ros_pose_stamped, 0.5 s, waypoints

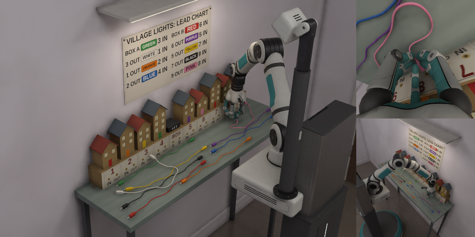R 552 -325 898, 4 0 -100, 100 0 4, 18, tips 0 -16 146, 15 -5 146, 11 14 147, -11 14 147, -15 -5 147. Base. Camera -800 1597 2229, 58 -64 -50, -74 -67 1
pose: {position: {x: 0.5524, y: -0.3255, z: 0.8976}, orientation: {x: 0.706, y: 0.708, z: 0.015, w: 0.015}}
gripper: {position: 0.0184}
thumb: {thumb_x: 0.0000, thumb_y: -0.0163, thumb_z: 0.1465}
index: {index_x: 0.0151, index_y: -0.0049, index_z: 0.1465}
middle: {middle_x: 0.0112, middle_y: 0.0139, middle_z: 0.1473}
ring: {ring_x: -0.0109, ring_y: 0.0136, ring_z: 0.1469}
little: {little_x: -0.0149, little_y: -0.0052, little_z: 0.1466}
base: {forward: 0.0000, left: 0.0000, turn_left: 0.000}

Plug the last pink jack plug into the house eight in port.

pose: {position: {x: 0.5566, y: -0.3252, z: 0.8978}, orientation: {x: 0.706, y: 0.708, z: 0.015, w: 0.015}}
gripper: {position: 0.0034}
thumb: {thumb_x: 0.0000, thumb_y: -0.0167, thumb_z: 0.1468}
index: {index_x: 0.0154, index_y: -0.0051, index_z: 0.1466}
middle: {middle_x: -0.0088, middle_y: 0.0119, middle_z: 0.1393}
ring: {ring_x: 0.0101, ring_y: 0.0092, ring_z: 0.1377}
little: {little_x: -0.0153, little_y: -0.0052, little_z: 0.1468}
base: {forward: 0.0001, left: 0.0001, turn_left: 0.000}
